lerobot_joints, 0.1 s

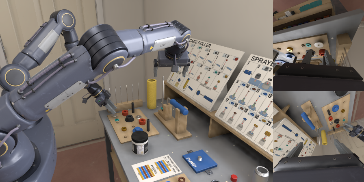R joints -4 58 29 46 -17 65 -50, 675 10 1128, 20 54 -82, -94 35 0, 110. L joints 17 46 -15 115 -56 -24 8, 487 293 853, 55 -21 -81, 36 93 0, 42. Torso joints 590. Base. Camera 245 -736 1424, 32 86 -40, 93 -36 -3
{"right_j1.pos": -3.8, "right_j2.pos": 57.9, "right_j3.pos": 28.6, "right_j4.pos": 45.5, "right_j5.pos": -16.6, "right_j6.pos": 64.7, "right_j7.pos": -49.9, "right_grip.pos": 100, "left_j1.pos": 16.6, "left_j2.pos": 45.8, "left_j3.pos": -14.9, "left_j4.pos": 115.2, "left_j5.pos": -55.6, "left_j6.pos": -23.7, "left_j7.pos": 8.0, "left_grip.pos": 38, "t1.pos": 589.5, "forward.pos": 0.0, "left.pos": 0.0, "turn_left.pos": 0.0}

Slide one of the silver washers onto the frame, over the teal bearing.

{"right_j1.pos": -3.8, "right_j2.pos": 57.9, "right_j3.pos": 28.6, "right_j4.pos": 45.6, "right_j5.pos": -16.6, "right_j6.pos": 64.7, "right_j7.pos": -49.9, "right_grip.pos": 100, "left_j1.pos": 16.7, "left_j2.pos": 49.5, "left_j3.pos": -16.0, "left_j4.pos": 113.9, "left_j5.pos": -53.1, "left_j6.pos": -26.2, "left_j7.pos": 5.7, "left_grip.pos": 38, "t1.pos": 589.6, "forward.pos": 0.1, "left.pos": 0.0, "turn_left.pos": 0.0}
